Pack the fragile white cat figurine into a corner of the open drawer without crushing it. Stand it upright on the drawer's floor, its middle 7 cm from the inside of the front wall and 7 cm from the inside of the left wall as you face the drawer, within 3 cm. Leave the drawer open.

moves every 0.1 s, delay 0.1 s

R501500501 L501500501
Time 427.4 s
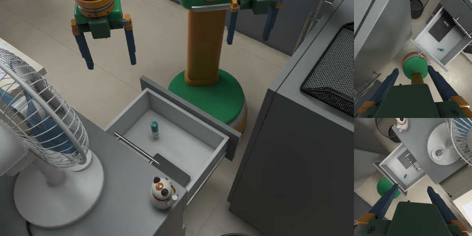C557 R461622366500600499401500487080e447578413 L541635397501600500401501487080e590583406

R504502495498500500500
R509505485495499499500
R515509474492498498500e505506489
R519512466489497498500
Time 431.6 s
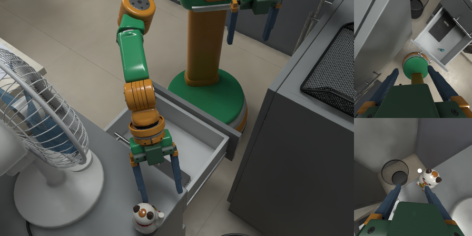C557 R488662305514585449404500473065e475606387 L541635397501600501401501487080e590583406

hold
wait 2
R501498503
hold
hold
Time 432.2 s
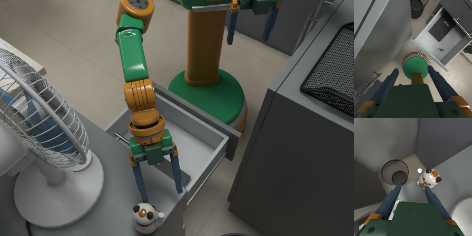C557 R488661306514585449404500473065e475606387 L541635397501600501401501487080e590583406

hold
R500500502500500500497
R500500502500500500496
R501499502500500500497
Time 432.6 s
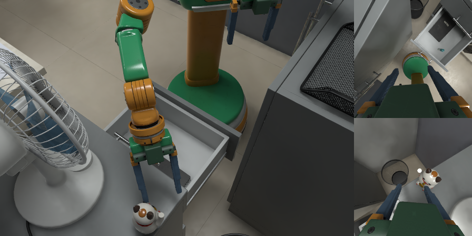C557 R488661306514585449404500473061e474606387 L541635397501600501401501487080e590583406

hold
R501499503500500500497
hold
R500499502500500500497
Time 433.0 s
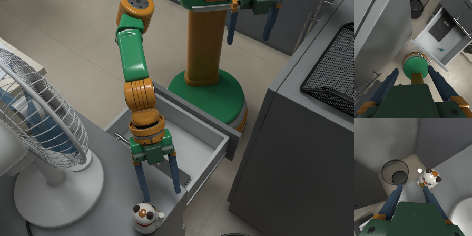C557 R488661306514585449404500473056e475606387 L541635397501600501401501487080e590583406

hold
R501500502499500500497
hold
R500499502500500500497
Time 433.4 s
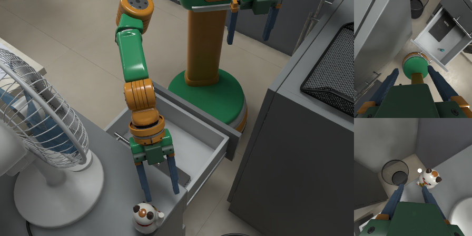C557 R488661306514585449404500473050e474606387 L541635397501600501401501487080e590583406

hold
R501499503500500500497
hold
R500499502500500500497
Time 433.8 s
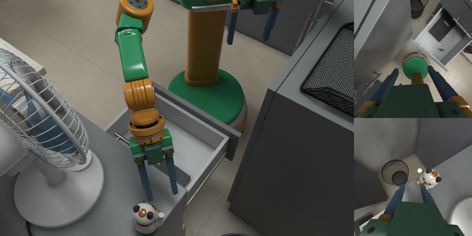C557 R488661306515585449404500473044e474606387 L541635397501600501401501487080e590583406

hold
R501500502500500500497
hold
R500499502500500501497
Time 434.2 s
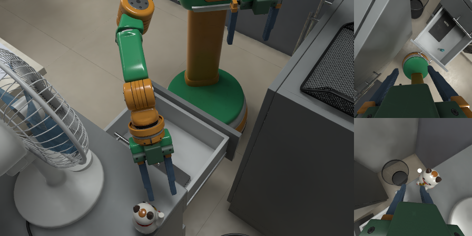C557 R488661306515585449404501473038e475606387 L541635397501600501401501487080e590583406

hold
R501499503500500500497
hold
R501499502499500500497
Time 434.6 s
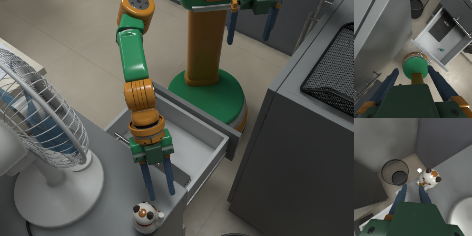C557 R488661306514585449404500473032e475606387 L541635397501600501401501487080e590583406

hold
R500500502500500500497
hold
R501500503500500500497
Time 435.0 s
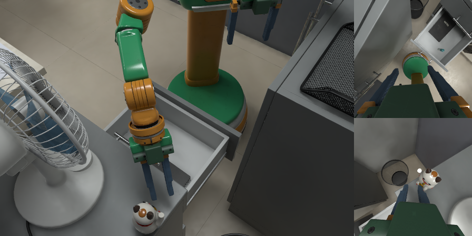C557 R488661306514585449404500473026e474606387 L541635397501600501401501487080e590583406

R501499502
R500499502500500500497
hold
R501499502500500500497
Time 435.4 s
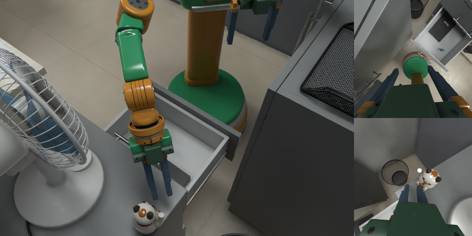C557 R488661306514585449404500473020e475606387 L541635397501600501401501487080e590583406

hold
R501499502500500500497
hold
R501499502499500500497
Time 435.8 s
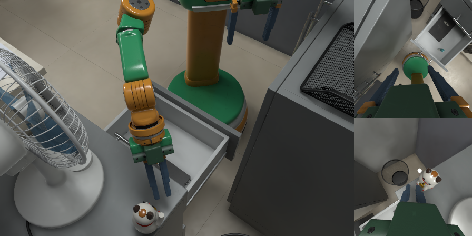C557 R488661306515585449404501473014e475606387 L541635397501600501401501487080e590583406

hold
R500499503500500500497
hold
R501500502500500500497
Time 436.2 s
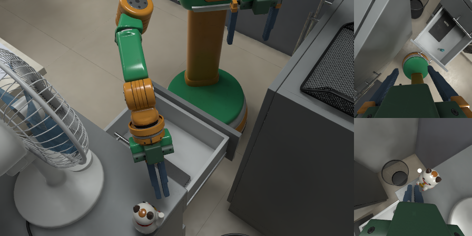C557 R488661306515585449404500473006e474606387 L541635397501600501401501487080e590583406

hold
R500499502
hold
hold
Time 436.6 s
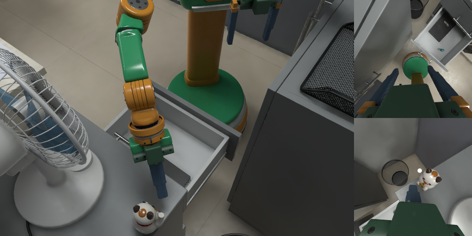C557 R488661306515585449404500473000e474606387 L541635397501600501401501487080e590583406

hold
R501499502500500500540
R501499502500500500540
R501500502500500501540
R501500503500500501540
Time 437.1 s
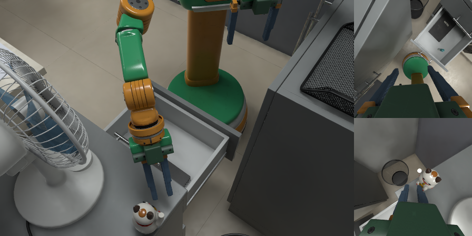C557 R488661305515585449404501473032e475606387 L541635397501600501401501487080e590583406

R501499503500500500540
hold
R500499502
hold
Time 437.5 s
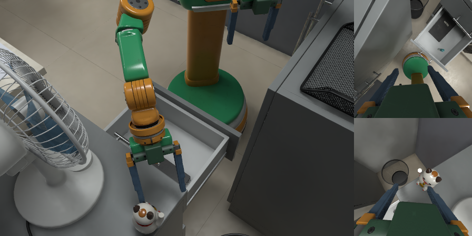C557 R488661306514585449404500473080e475606387 L541635397501600501401501487080e590583406

hold
hold
R497496507497503500500
R494494513494505500500
R494488513492507499500
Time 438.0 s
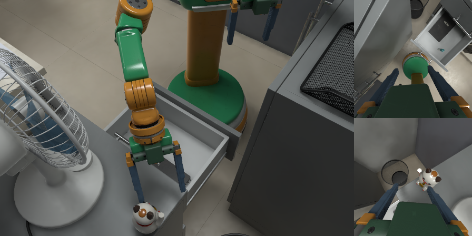C557 R487661306513584448403499475080e471605388 L541635397501600501401501487080e590583406

R497479506491509498500
R498471498490511498500
R497467492489511498500
R493469491490510499500e496494503
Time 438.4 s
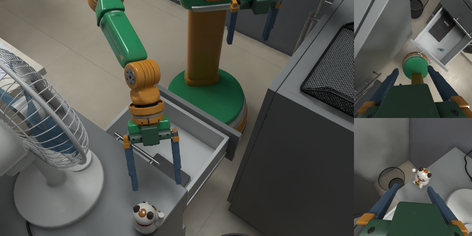C557 R485653308507576436401499487080e461596392 L541635397501600501401501487080e590583406

R490475494492508499500e495497503
R489483497494506499500 L500500501
R490489499495504499500
R494493501497503500500
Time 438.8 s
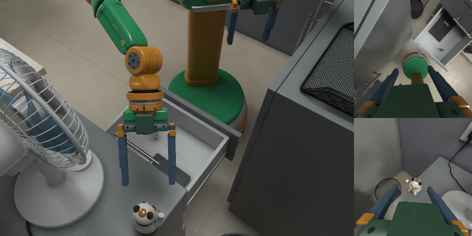C557 R481642305500568427400500500080e459594394 L541635397501600501401501487080e590583406

hold
R501499501500500500500
hold
hold
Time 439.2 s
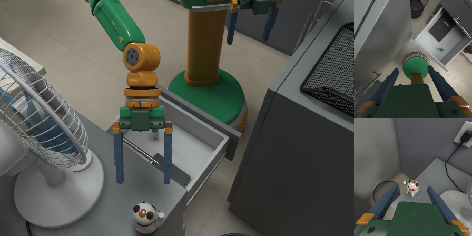C557 R479641305498566425400500502080e458593395 L541635397501600501401501487080e590583406

hold
hold
hold
R500500501
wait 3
R501503501e502503499 L501503501e500504500
R501510501e502510499 L501510501e500511500
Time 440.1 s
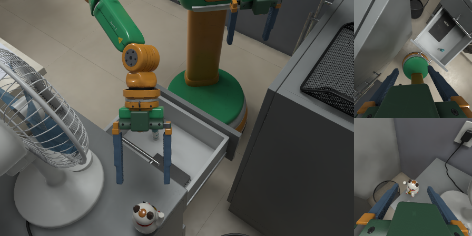C557 R479641305498566425400500502080e458593395 L541635397501600501401501487080e590583406

R501518501e501519499 L501519501e500519500
R500524501e501524499 L500525501e500524499
R500527501e501525499 L500527501e500526499
R501526502e501525499 L500526501e500525499
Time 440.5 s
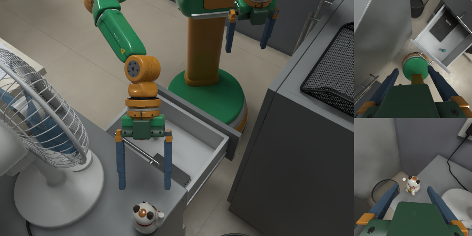C557 R479649305498566425400500502080e458600395 L541643397501600501401501487080e590589406

R501521502e501523499 L501521501e500523500
R501513501e501519500 L501514501e500518501
hold
hold
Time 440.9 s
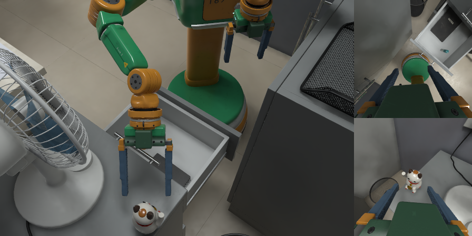C557 R479657305498566425400500502080e458609395 L541651397501600501401501487080e590599406

hold
hold
hold
R499505496
R498511489
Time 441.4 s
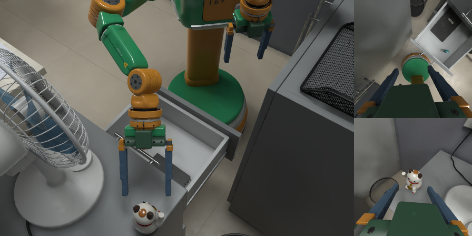C557 R479657305498566425400500502080e458609395 L541651397501600501401501487080e590599406

R498515484
R499516481
R499515482
R500513484
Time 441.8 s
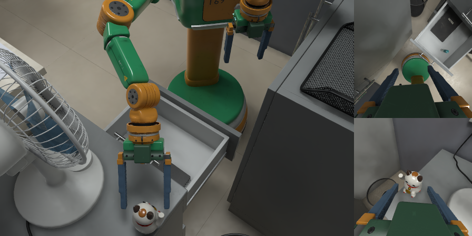C557 R478663298499566425400500502080e463615391 L541651397501600500401501487080e590599406

R500510487
R500507491
R500505495
R501503498
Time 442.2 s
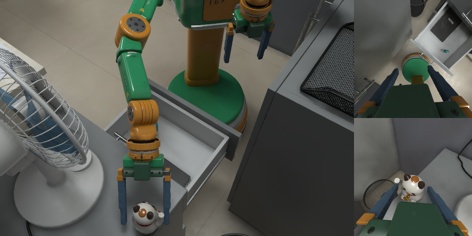C557 R478668292499567425400500502080e472622388 L541651397501600500401501487080e590599406

R501501500
R500500501500501501500
hold
R501499502
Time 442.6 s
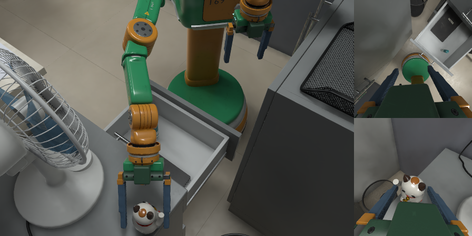C557 R478669291498567425400500502080e476624387 L541651397501600501401501487080e590599406

R500499502499500500497
R500499502499500500496
R500499502500500500497
hold
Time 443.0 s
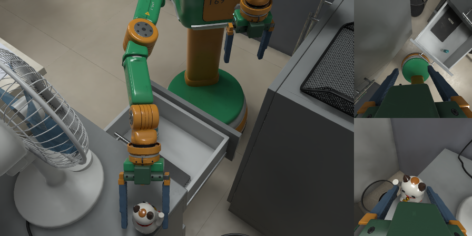C557 R478669291498566425400500502076e475624387 L541651397501600501401501487080e590599406

R501499503500500500497
hold
R500499502500500500497
hold
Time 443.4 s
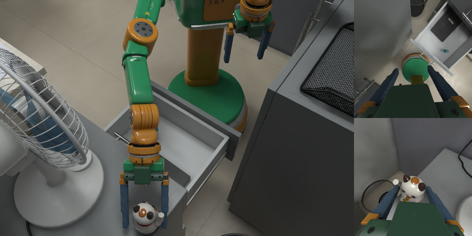C557 R478669291498566425400500502071e475624387 L541651397501600501401501487080e590599406

R501500502500500500497
hold
R501499503499500500497
hold
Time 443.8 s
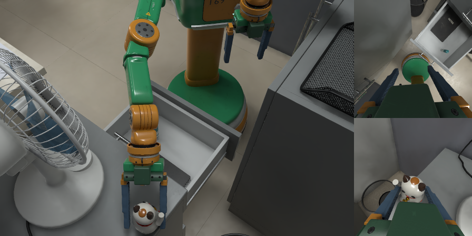C557 R478669291498567425400500502065e476624387 L541651397501600501401501487080e590599406

R500499502500500500497
R501499502
R501499502500500500497
hold
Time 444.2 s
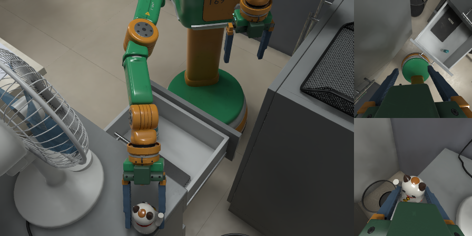C557 R478669291498566425400500502060e476624387 L541651397501600501401501487080e590599406

hold
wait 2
R501499503
hold
hold
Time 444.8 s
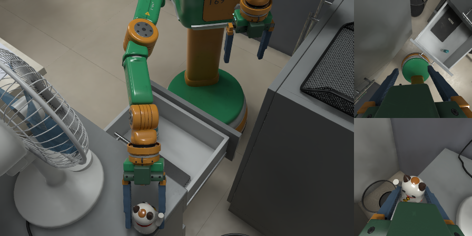C557 R478669291498566425400500502059e475624387 L541651397501600501401501487080e590599406

R501498503
hold
R500499503
R500498503
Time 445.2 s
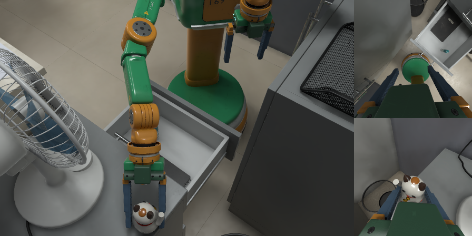C557 R478669291498566425400500502059e475623387 L541651397501600501401501487080e590599406

R501493503
R501488505
R501482507
R500478508
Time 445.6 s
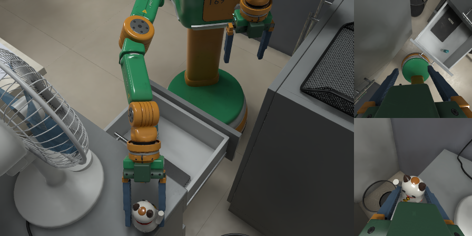C557 R478666292498566425400500503059e473621387 L541651397501600501401501487080e590599406

R501478507
R501482506
R501489504
hold
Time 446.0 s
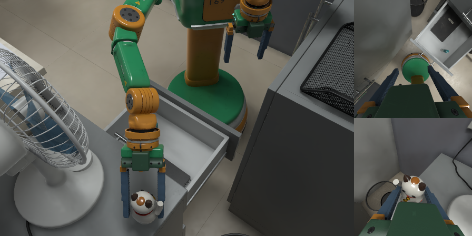C557 R478658294498566425400500503059e468616389 L541651397501600501401501487080e590599406

hold
hold
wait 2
R501499501
hold
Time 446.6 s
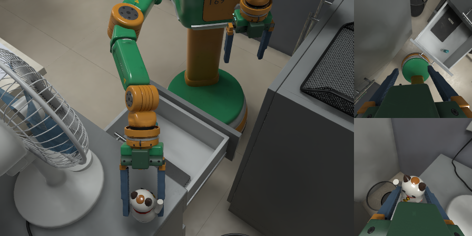C557 R478657294498566425400500503059e468615389 L541651397501600501401501487080e590599406

hold
hold
R506497507500495500500
R511496512500491500500
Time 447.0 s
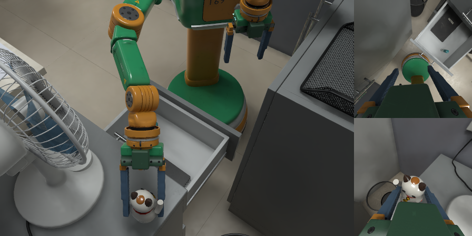C557 R479657294499566425400500502059e468615389 L541651397501600501401501487080e590599406

R515495517500487500500e482493508
R519495521500484500500e480493510
R521496524500481500500e479497511
R522497526500480500500e480500511
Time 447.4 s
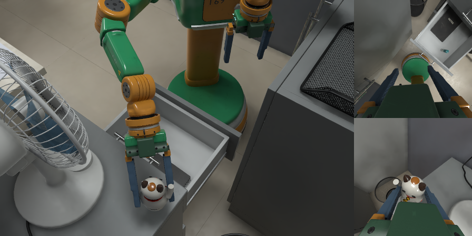C557 R485656301513566426402500482059e461612393 L541651397501600501401501487080e590599406

R521499528500480500500e482502510
R521502529500480500500
R521505530500480499500
R521509532501479499500
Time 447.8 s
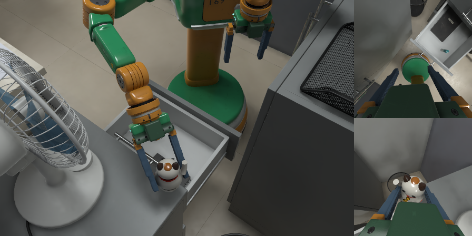C557 R494656312533566433411499455059e452613398 L541651397501600501401501487080e590599406

R519513533501480500500
R518517535500480500500
R518521536500480500500
R518526538501479500500
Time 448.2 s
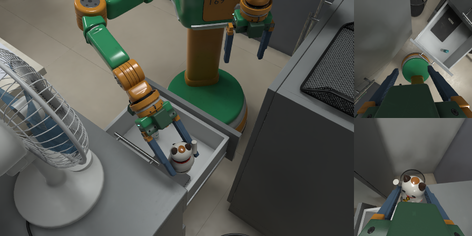C557 R501662325551566445427499432059e446617402 L541651397501600501401501487080e590599406

R516533539501480500500
R515539540500480500500
R513543539500482500500
R511545538501483500500
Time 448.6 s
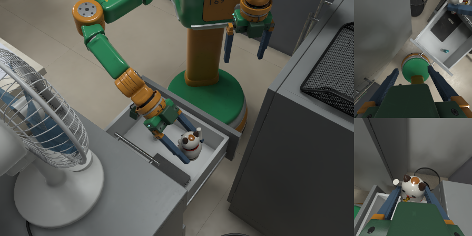C557 R508677340564566461449499414059e443624405 L541651397501600501401501487080e590599406

R509547535501485500500e502521502
R508548533501487500500e505522500
R506550531500489500500e507525500
R504550529500490501500
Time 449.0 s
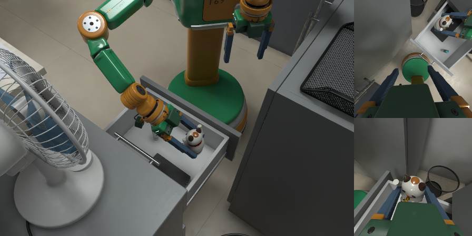C557 R512697354571566475467500405059e443633407 L541651397501600501401501487080e590599406

R504551527500490501500
R503551525500491501500
R502549523500493501500
R501544520500494501500
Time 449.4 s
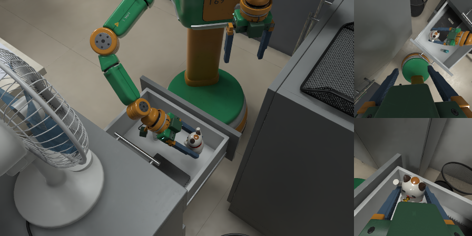C557 R513718364574566485480500402059e448646408 L541651397501600500401501487080e590599406

R501538516500495501500
R501532513500496501500
R500524509
R500516506499499501500
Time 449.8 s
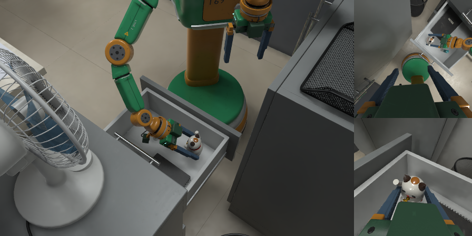C557 R514733370575566490487500401059e456657410 L541651397501600500401501487080e590599406

R500508503
hold
R500500501
hold
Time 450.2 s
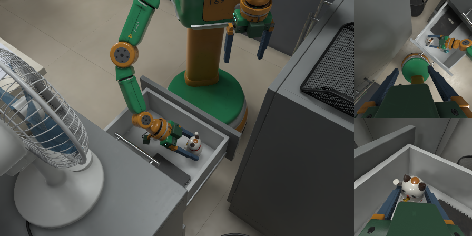C557 R514737371574566490487499401059e459660411 L541651397501600501401501487080e590599406

hold
R500502500
R500504500
R500505501
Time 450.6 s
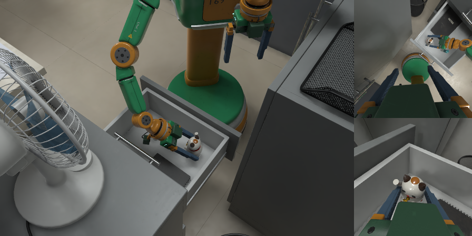C557 R514737371574566490487499401059e459660411 L541651397501600501401501487080e590599406

R500505501
R500505500
R501504500
R501503500
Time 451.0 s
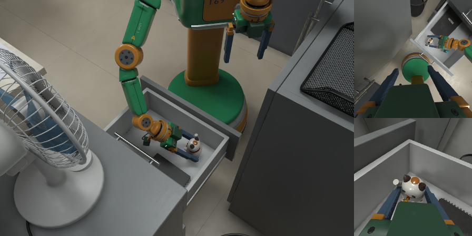C557 R514740371574566490487499401059e462662411 L541651397501600501401501487080e590599406

R500503500
R500503501
R500503501
R500503501
